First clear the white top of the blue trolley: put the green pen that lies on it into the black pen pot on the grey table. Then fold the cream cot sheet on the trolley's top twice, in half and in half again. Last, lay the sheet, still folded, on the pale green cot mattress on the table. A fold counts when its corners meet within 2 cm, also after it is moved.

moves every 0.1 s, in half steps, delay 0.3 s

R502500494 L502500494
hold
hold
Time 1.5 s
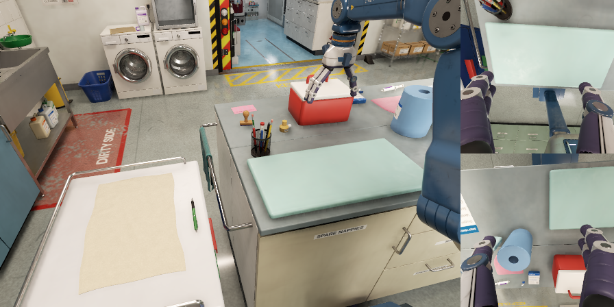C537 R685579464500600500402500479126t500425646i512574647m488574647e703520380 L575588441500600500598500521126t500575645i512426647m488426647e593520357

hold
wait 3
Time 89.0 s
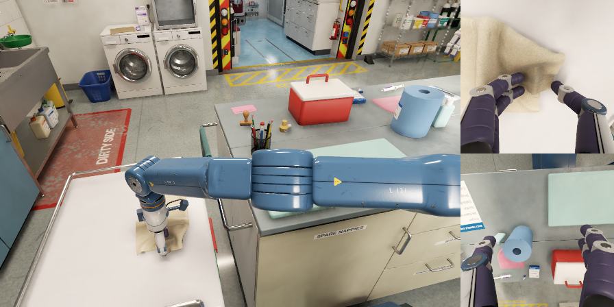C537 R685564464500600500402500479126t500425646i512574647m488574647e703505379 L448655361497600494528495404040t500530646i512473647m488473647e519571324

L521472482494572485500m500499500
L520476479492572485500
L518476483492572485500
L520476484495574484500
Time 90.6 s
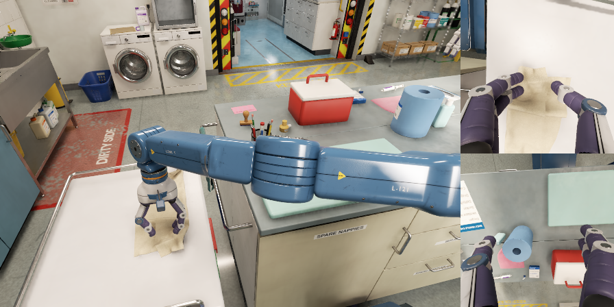C537 R685564464500600500402500479126t500425646i512574647m488574647e703504379 L453640359500598479404494471042t500530646i512471647m488471647e520566323

L506498487499440516500
L505500487500426519500
L503500486502418524500
L503500486502418526500
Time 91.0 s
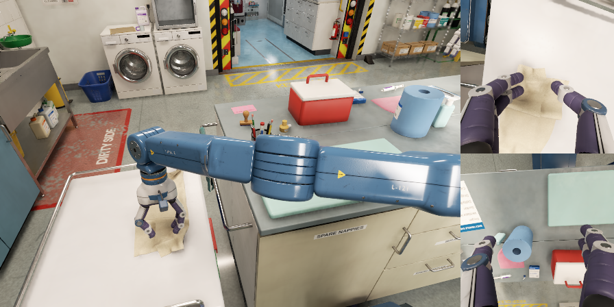C537 R685564464500600500402500479126t500425646i512574647m488574647e703504379 L452640359500598479410491458042t500530646i512471647m488471647e520566324

L505500487504418527500
L504502489504420527500
L505508487507428523500
L505514487509444518500
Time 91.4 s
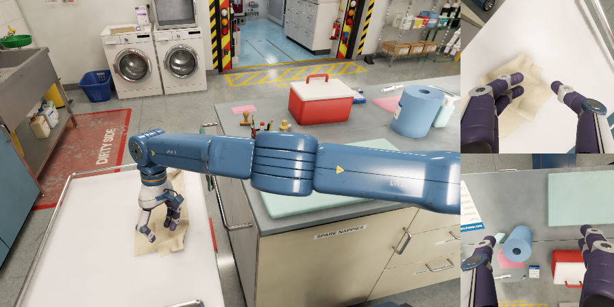C537 R685564464500600500402500479126t500425646i512574647m488574647e703504379 L450642360496597478450479416042t500530646i512471647m488471647e520565326

L510518484509466511500
L511522485507486504500
L511522485
L511518485502500501500
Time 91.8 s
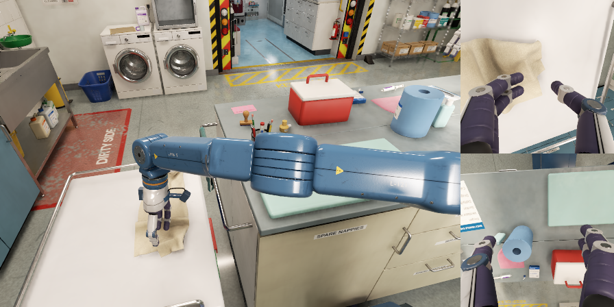C537 R685564464500600500402500479126t500425646i512574647m488574647e703504379 L448645360491597479501479402042t500530646i512471647m488471647e519566326

L513516487
L513516486
L510504465495500503500
L504492444487500502500
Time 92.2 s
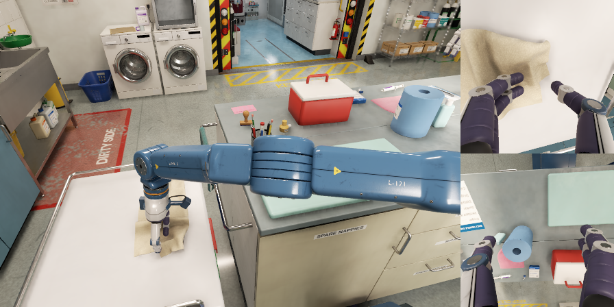C537 R685564464500600500402500479126t500425646i512574647m488574647e703504379 L448652360491598481507482402042t500530646i512471647m488471647e519568326

L500488430482500502500
L499488428480500504500
L500486430475498504500
L500486430470498507500
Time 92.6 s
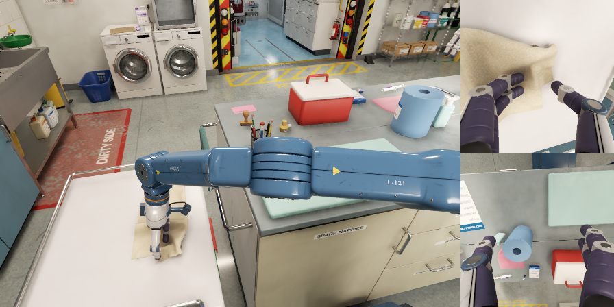C537 R685564464500600500402500479126t500425646i512574647m488574647e703504379 L447655354490596475507476403041t500530646i512472646m488471647e519570326

L502486433470500507500i500498501
L502486433472500507500
L502486433474500508500i500497501
L502482439479500506500
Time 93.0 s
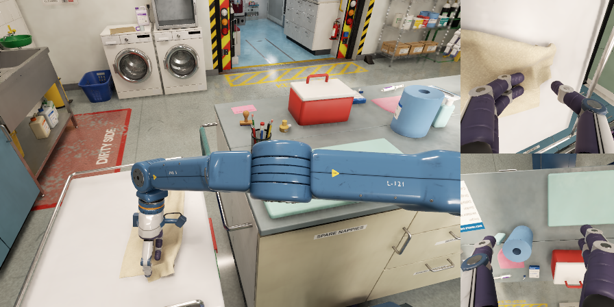C537 R685564464500600500402500479126t500425646i512574647m488574647e703504379 L444654343488591461509462408041t500530646i512472646m488471647e519571326

L505456461492496497500i500497500
L510430489509490492500
L519426519520472503500i500500499
L528438537526452517500i500501500
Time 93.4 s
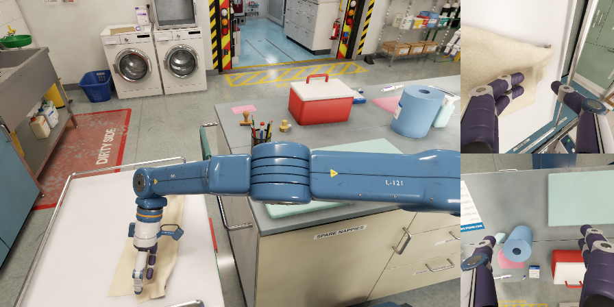C537 R685564464500600500402500479126t500425646i512574647m488574647e703504379 L442653332484582445510446416042t500530646i512471647m488471647e519572326

L533454545527438526500
L533468545526428528500i500501500
L534474543521422530500
L534476543517422531500
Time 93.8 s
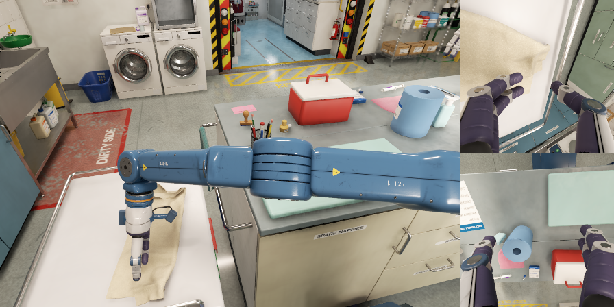C537 R685564464500600500402500479126t500425646i512574647m488574647e703504379 L443641337492588454529457414042t500530646i512470646m488471647e519569326

L533478545519422530500
L532480543522424529500
L524484542525424527500
L516490541528422524500
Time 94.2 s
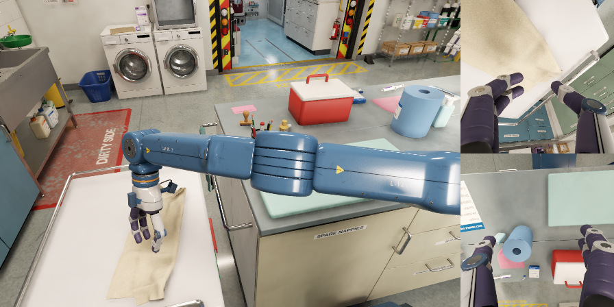C537 R685564464500600500402500479126t500425646i512574647m488574647e703504379 L447636350494593464577482439042t500530646i512471647m488471647e520565326

L512494546530422525500
L512496546528422522500
L512494546526422522500
L512496546526422524500
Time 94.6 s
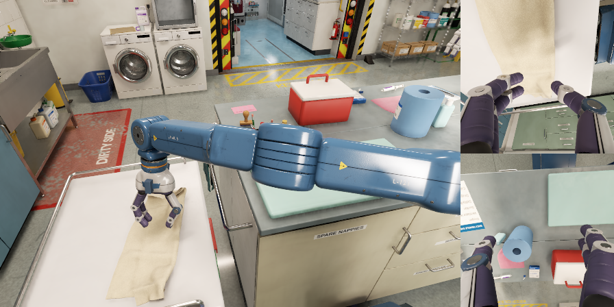C537 R685564464500600500402500479126t500425646i512574647m488574647e703504379 L449634364491597478600509497042t500530646i512471647m488471647e520561327

L510496546525422519500
L509496547525418515500
L508496551521416513500
L509498554519418513500
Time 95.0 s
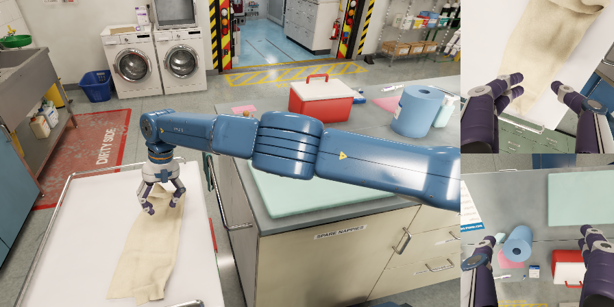C537 R685564464500600500402500479126t500425646i512574647m488574647e703504379 L449635378483598490582520554042t500530646i512471647m488471647e521558331

L510496552518422515500
L509496547516424514500
L509496535513438511500
L512496521513456506500
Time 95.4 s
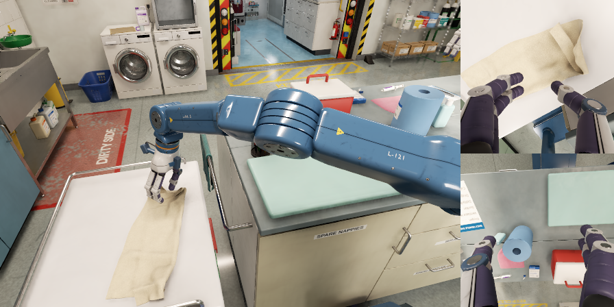C537 R685564464500600500402500479126t500425646i512574647m488574647e703504379 L448635390479598492541516590042t500530646i512471647m488471647e524557342

L511494504508476503500
hold
hold
hold
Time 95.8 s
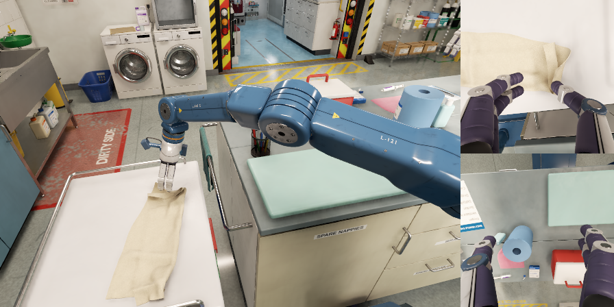C537 R685564464500600500402500479126t500425646i512574647m488574647e703504379 L448635401475597492497508600042t500530646i512471647m488471647e527559354

hold
L510494482
L508494482
hold
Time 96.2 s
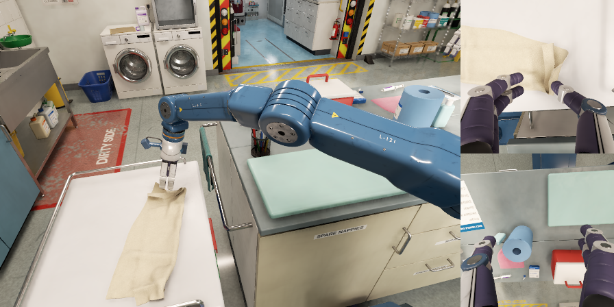C537 R685564464500600500402500479126t500425646i512574647m488574647e703504379 L448635402476597492494506600042t500530646i512471647m488471647e527560355

hold
hold
L501512466499498504500
L490532448496500505500
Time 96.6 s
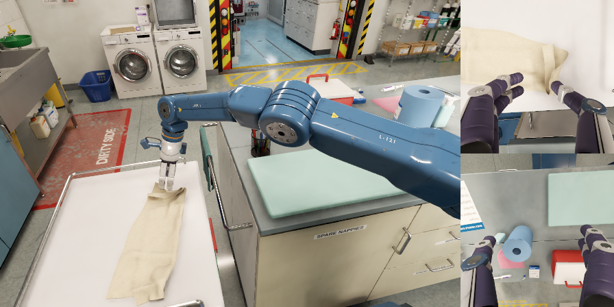C537 R685564464500600500402500479126t500425646i512574647m488574647e703504379 L448635402476597492494506600042t500530646i512471647m488471647e527560355

L485542438496500507500
L485542438496500507500
L489540446496500507500
L496534461
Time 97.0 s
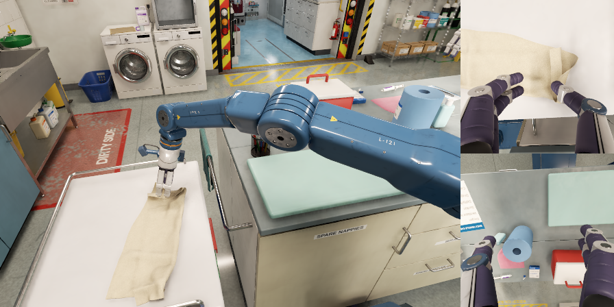C537 R685564464500600500402500479126t500425646i512574647m488574647e703504379 L445640397474596491494508600042t500530646i512471647m488471647e526561354

L505530474
L510524484
L510518495499498504500
L510514501498500506500
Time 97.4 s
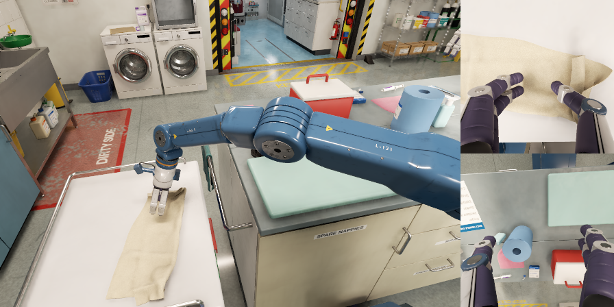C537 R685564464500600500402500479126t500425646i512574647m488574647e703504379 L441650389471595489494510599042t500530646i512471647m488471647e524566351

L512506508500500506500
L513496513500500506500
L512492515497500508500
L512492515497500508500
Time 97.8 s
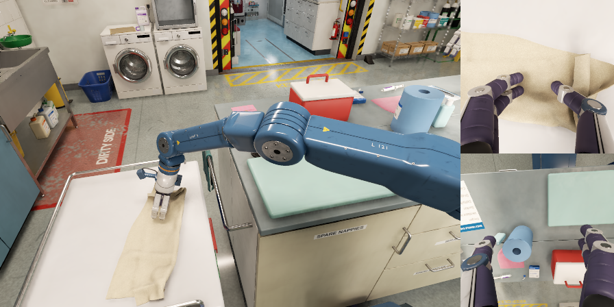C537 R685564464500600500402500479126t500425646i512574647m488574647e703504379 L441656392468594488494511599042t500530646i512471647m488471647e525570355

L513492513499500510500
L513492513498500512500
L513492513497500514500
L513492511497500514500
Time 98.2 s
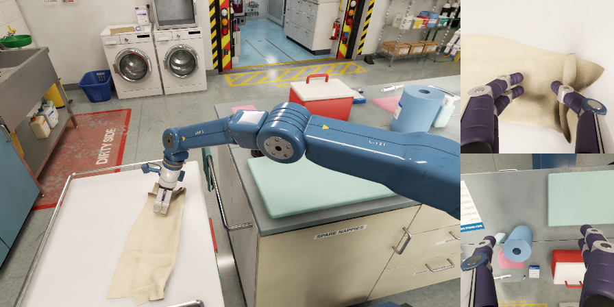C537 R685564464500600500402500479126t500425646i512574647m488574647e703504379 L441656398463592487494512599042t500530646i512471647m488471647e527572360

L513492511497500514500
L514492509497500514500
L512492502
hold
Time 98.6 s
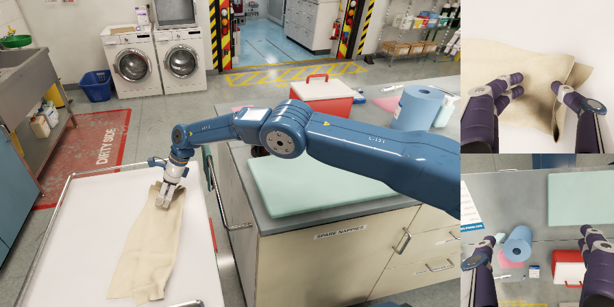C537 R685564464500600500402500479126t500425646i512574647m488574647e703504379 L441655403455588486494513599042t500530646i512471647m488471647e529572363

hold
hold
hold
hold
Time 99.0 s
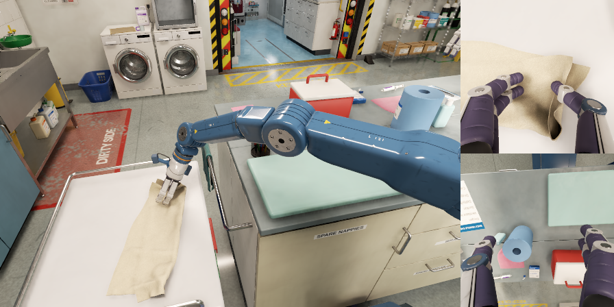C537 R685564464500600500402500479126t500425646i512574647m488574647e703504379 L441655406452586485493513599042t500530646i512471647m488471647e530573366

L514492484
hold
hold
hold
L511492487504506499500t500512500i500489500m500488500
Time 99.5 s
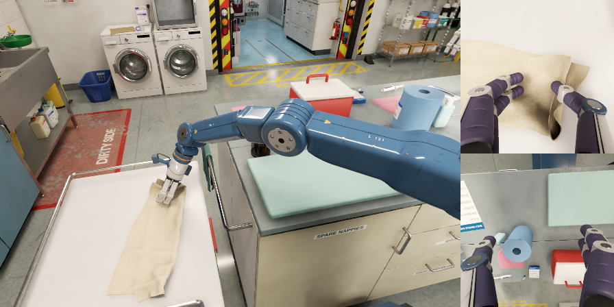C537 R685564464500600500402500479126t500425646i512574647m488574647e703504379 L441656406452586485493513599042t500530646i512471647m488471647e530573366

L514494490510514497500t500517500i500484500m500483500
L514494490510516497500t500515500
L514494490506516496500
L514494490504516495500
L513492494502516494500
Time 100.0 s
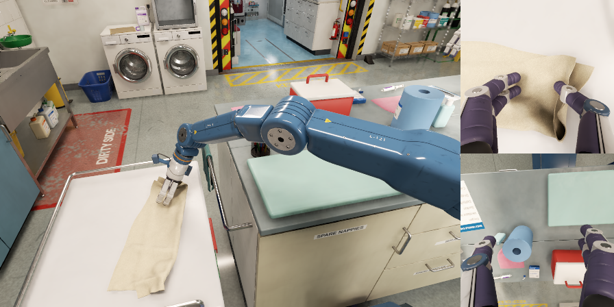C537 R685564464500600500402500479126t500425646i512574647m488574647e703504379 L442656407452588492501509600064t500541646i512461647m488460647e529569362

L513492494500516494500
L515492492500516494500
L513492492
L511492491501502498500
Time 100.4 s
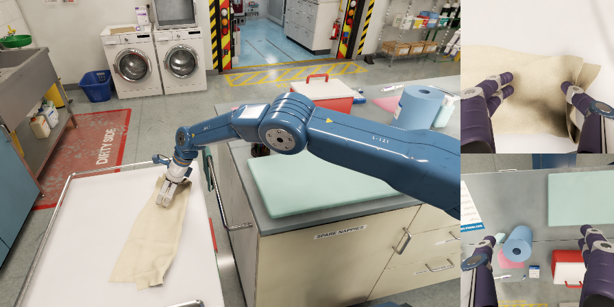C537 R685564464500600500402500479126t500425646i512574647m488574647e703504379 L443656408455589500512506599074t500546646i512455647m488455647e528567360

L511494491
L510492491
L510492491
hold
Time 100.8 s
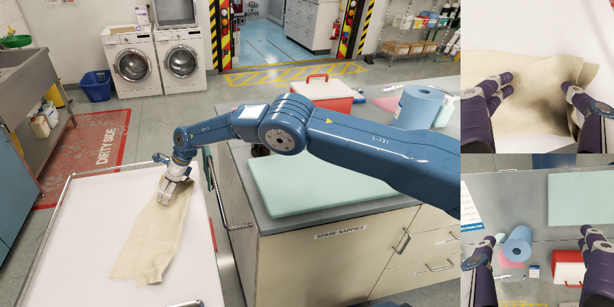C537 R685564464500600500402500479126t500425646i512574647m488574647e703504379 L444656410458591504520505598074t500546646i512455647m488455647e528568360

hold
hold
hold
L508494484504498501500
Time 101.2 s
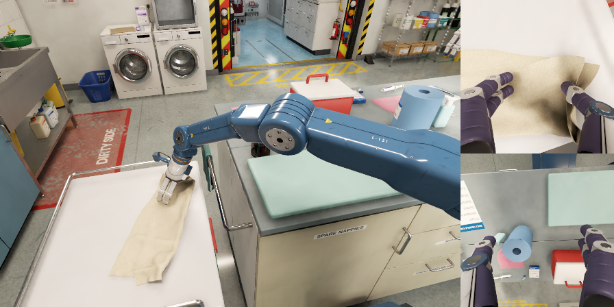C537 R685564464500600500402500479126t500425646i512574647m488574647e703504379 L444656411459591504520505598074t500546646i512455647m488455647e528568360

L508494484508498501500
hold
hold
hold
hold
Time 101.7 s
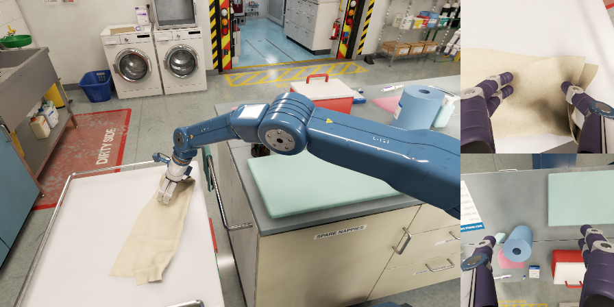C537 R685564464500600500402500479126t500425646i512574647m488574647e703504379 L444656411459591507520501598074t500546646i512455647m488455647e527567359

hold
hold
hold
L506496483t500512500i500488500m500487499
L503496480m500485499
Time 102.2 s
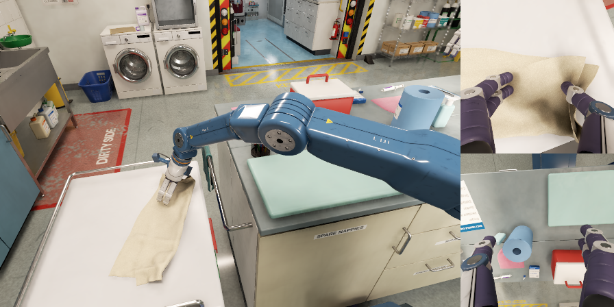C537 R685564464500600500402500479126t500425646i512574647m488574647e703504379 L444656411459591507520502598074t500546646i512455647m488455647e527567359

L501496477m500483499
L501494477m500488499
L501494479497500501500
L501494479
L503492480m500499500
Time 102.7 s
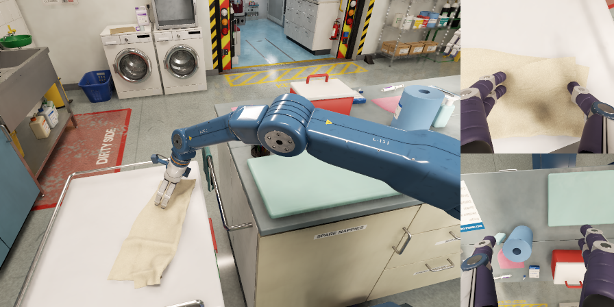C537 R685564464500600500402500479126t500425646i512574647m488574647e703504379 L443656410459591507520502598099t500558646i512444647m488439646e527567358

L501492479m500503500
L500492477m500506501
L502492475t500499500i500501500m500503501
L506492477t500495500i500504500m500504501
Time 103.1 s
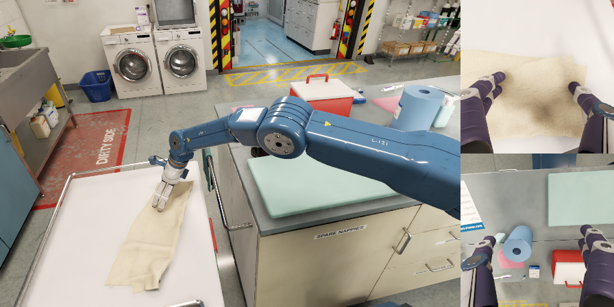C537 R685564464500600500402500479126t500425646i512574647m488574647e703504379 L441656408459591506520503598101t500558646i512444647m488437646e527569358

L508494482497498501500t500491501i500507501m500506502
Lt500490501i500508501m500507502
Lt500494501i500505501m500505501
L509494486t500499500i500501500m500503500
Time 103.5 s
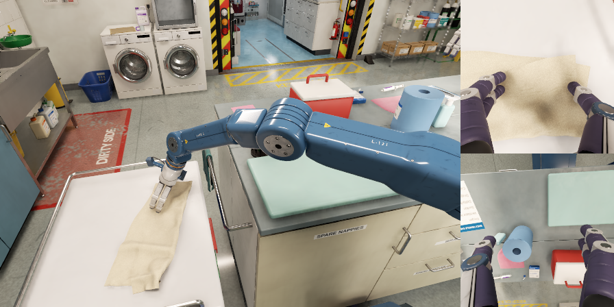C537 R685564464500600500402500479126t500425646i512574647m488574647e703504379 L440656406459591506520503598095t500556646i512445647m488441647e526569357

Lt500502499
hold
hold
hold
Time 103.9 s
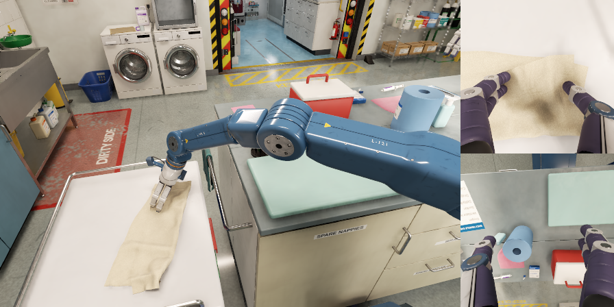C537 R685564464500600500402500479126t500425646i512574647m488574647e703504379 L440656406459591505520504598085t500550646i512451647m488444647e526570358

L509492486
L509486486t500494500i500505500m500506500
L509478486t500484499i500512499m500513500
L510474484t500474497i500520498m500521499
L511476485t500475496i500520498m500521499
L513476487t500509500i500503500m500502499
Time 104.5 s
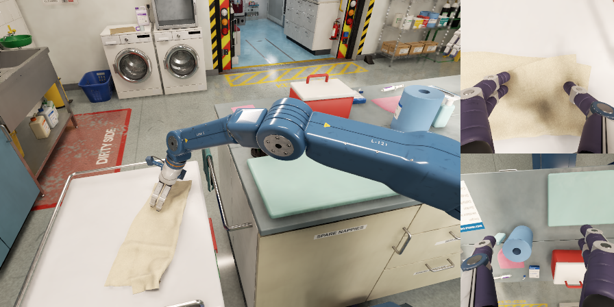C537 R685564464500600500402500479126t500425646i512574647m488574647e703504379 L440655407459591505520504598082t500548646i512452647m488447647e526569358

L515478488t500506502i500504501m500505500
L514480490497496501500t500502502i500502501m500505500
L516482491t500496500m500505500
L519482494496496501500t500495500m500505500
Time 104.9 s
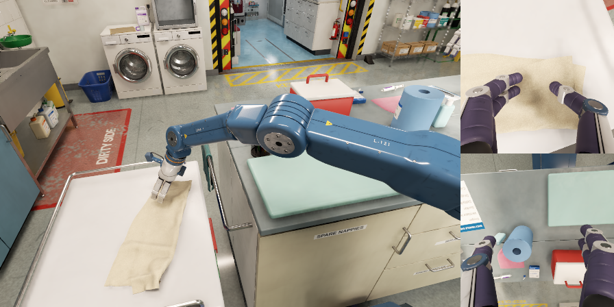C537 R685564464500600500402500479126t500425646i512574647m488574647e703504379 L440652407458591505520503598049t500533644i512468646m488464646e526567356

L520484492t500496499i500503499
L520486492496496501500t500486497i500510498m500510498
L517488489t500497500i500503500m500503500
L513492487t500491498i500507499m500508499
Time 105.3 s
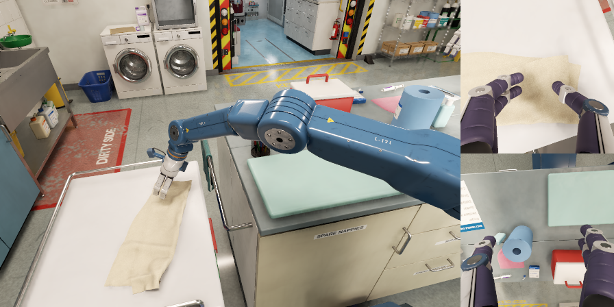C537 R685564464500600500402500479126t500425646i512574647m488574647e703504379 L442649408458591502518506598044t500531645i512471647m488469647e527565357

Lt500506502i500495501m500498501
hold
R502500494 L509500492498496506500
L509512505494492513500
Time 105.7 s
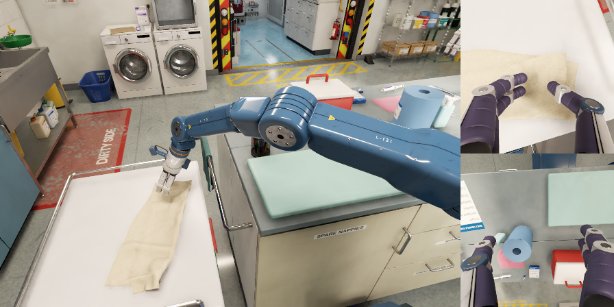C537 R685564464500600500402500479126t500425646i512574647m488574647e703504379 L443649409459591501517507598029t500523644i512478646m488475646e527563358

L509520510491492514500
L511520504494494511500
L512518496
L509514486
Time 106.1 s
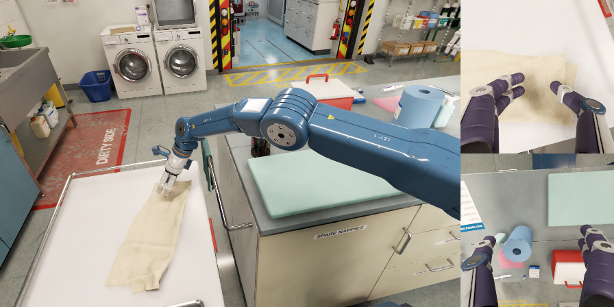C537 R685564464500600500402500479126t500425646i512574647m488574647e703504379 L443652412453588496513511599039t500529646i512473646m488473647e530567364

L510508482499500502500
L510500482
hold
hold
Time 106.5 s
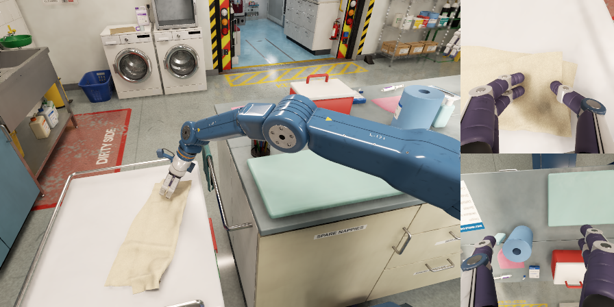C537 R685564464500600500402500479126t500425646i512574647m488574647e703504379 L443656414451587495512512599039t500529645i512472646m488473647e531571366

hold
Lt500496500i500505500m500505500
hold
hold
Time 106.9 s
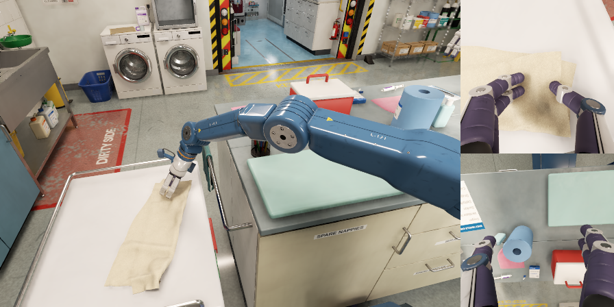C537 R685564464500600500402500479126t500425646i512574647m488574647e703504379 L443656414451587495512512599037t500527645i512472646m488473647e531572367

Lt500496500i500505500m500505500
Lt500496500i500504500m500505500
Li500504500m500505500
Lt500496500i500505500m500505500
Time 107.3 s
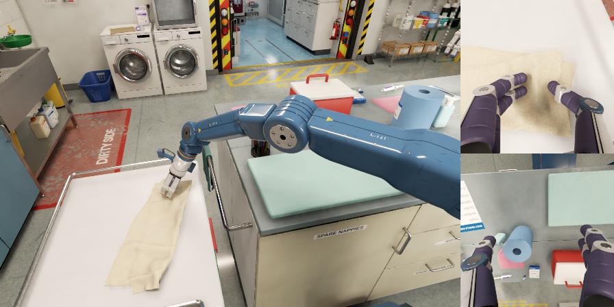C537 R685564464500600500402500479126t500425646i512574647m488574647e703504379 L443656414451587495512512599030t500525645i512477646m488477647e531572367

Lt500496500m500505500
Li500504500m500505500
Lt500496500i500505500m500502500
Lt500496500m500500499
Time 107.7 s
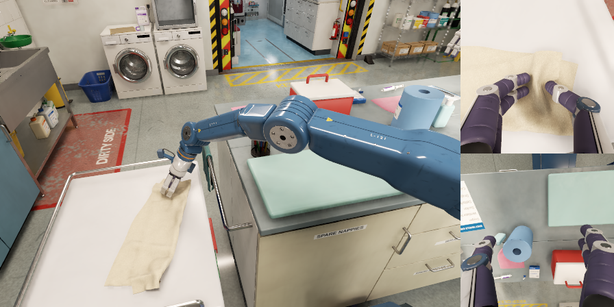C537 R685564464500600500402500479126t500425646i512574647m488574647e703504379 L443656413451587495512513598022t500520645i512482646m488480647e531572367

Li500505500
Lt500496501i500505500m500501500
Lt500496500i500505500m500499500
Lt500496500i500505500
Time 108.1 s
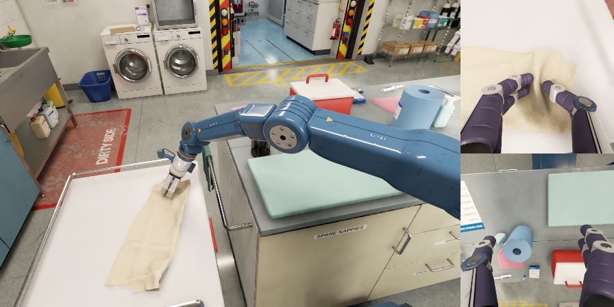C537 R685564464500600500402500479126t500425646i512574647m488574647e703504379 L443656413451587494512513598015t500516645i512487646m488480646e531572367

Lt500495500i500505500
Lt500495500i500505500m500499501
Li500505500
Lt500495500i500505500m500498501
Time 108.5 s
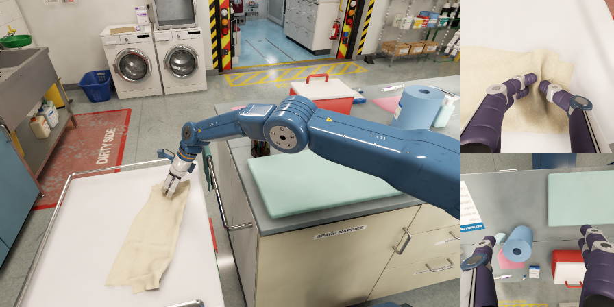C537 R685564464500600500402500479126t500425646i512574647m488574647e703504379 L443656414451587494512513598009t500512645i512492647m488479646e531572367

Lt500495500i500505500
hold
Lt500497499i500504498m500500501
Lt500492496i500509496m500505499
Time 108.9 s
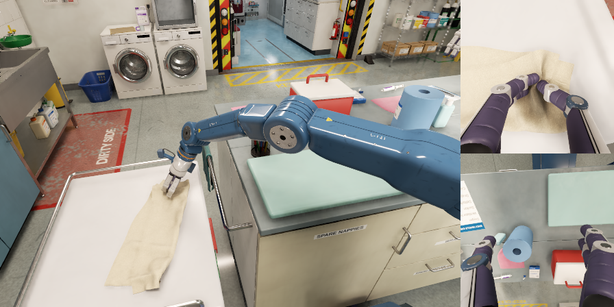C537 R685564464500600500402500479126t500425646i512574647m488574647e703504379 L443656414451587494512513598003t500507646i512495648m488479646e531572367

Lt500486492i500514493m500510497
Lt500483490i500517491m500513496
Li500517492
Lt500485492
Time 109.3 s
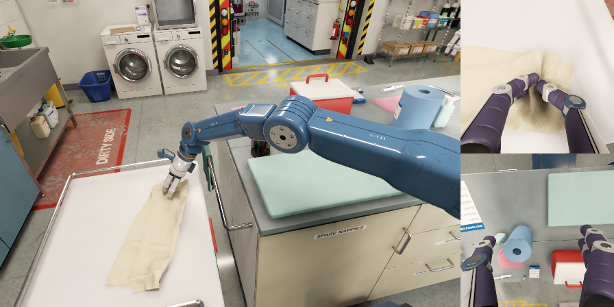C537 R685564464500600500402500479126t500425646i512574647m488574647e703504379 L443656414451587494512513598001t500506646i512495648m488480646e531572367

Lm500504499
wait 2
L508478477501498504500
L506460475499498508500
L507448473499498508500t500488494i500515493m500502500
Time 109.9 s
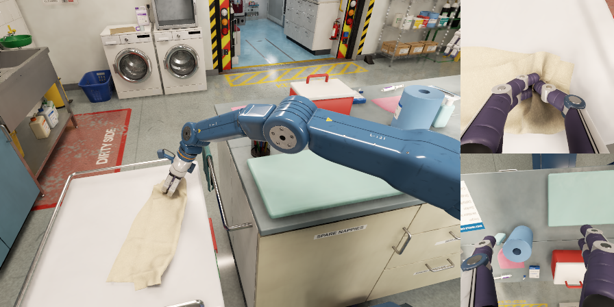C537 R685564464500600500402500479126t500425646i512574647m488574647e703504379 L443657414451587494512513598000t500503644i512495648m488488643e531572367

L508444471t500492497i500511495m500498501
L507446468t500494498i500510496m500497502
L506448470499498502500m500497501
L506454470t500493497m500499500
